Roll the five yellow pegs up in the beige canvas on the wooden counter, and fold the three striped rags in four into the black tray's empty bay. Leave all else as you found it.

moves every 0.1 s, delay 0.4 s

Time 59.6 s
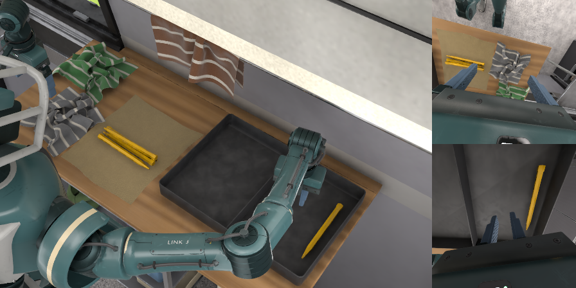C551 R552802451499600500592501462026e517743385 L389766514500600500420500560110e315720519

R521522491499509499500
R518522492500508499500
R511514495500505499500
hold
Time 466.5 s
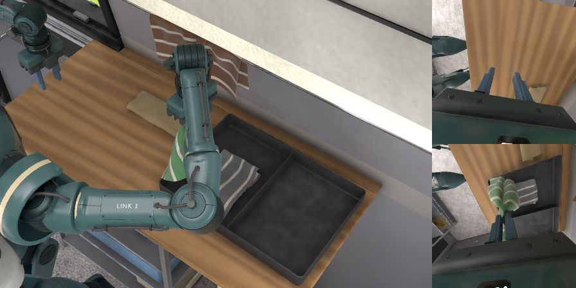C551 R489755468500600500567500574008e494730398 L390788537500600500568500574040e319713550

R480492512500514501500e497485511
R479494513500515501500e496483512
R479495513500515500500
R479497514500515500500
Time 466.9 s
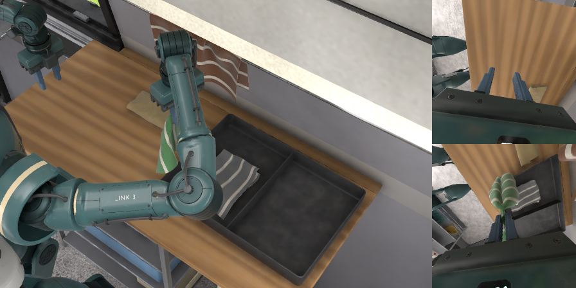C551 R481751472500600500578500562008e494724403 L390787537500600500568500574040e319713550

R479497515501516500500
R480498515501516500500
R480499515500516501500
R481500515500516501500
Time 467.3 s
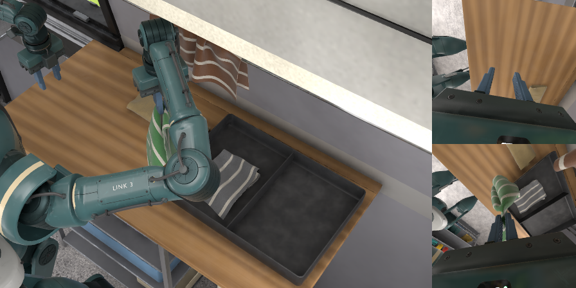C551 R472748477500600499590500543008e492718409 L390787537500600500568500574040e319713550

R482500516500516500500e493489516
R482500516500516500500
R482500516500516500500
R483501516500516500500
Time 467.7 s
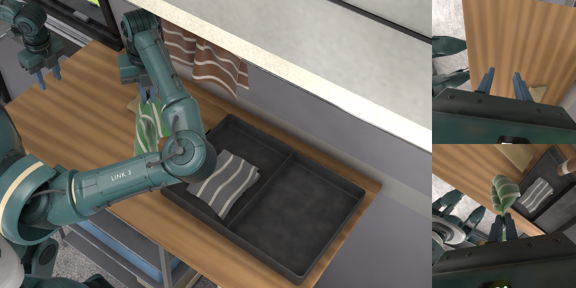C551 R463748484499600500598501520008e491714416 L390788537500600500568500574040e319713550

R484501515500516500500
R485501515500515500500
R485501516501514500500
R486501515501514500500
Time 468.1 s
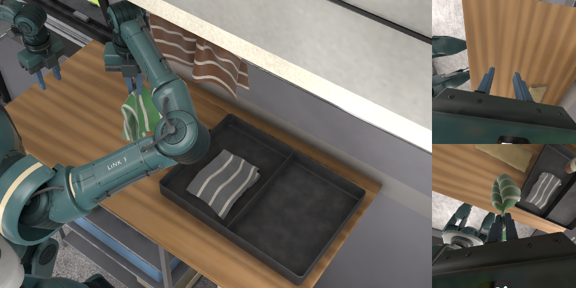C551 R455748491500600500600500496008e487710424 L390788537500600500568500574040e319713550

R487501514500513500500e490492514
R488502514500512501500e490492513
R489502514500512500500
R490502513501512500500
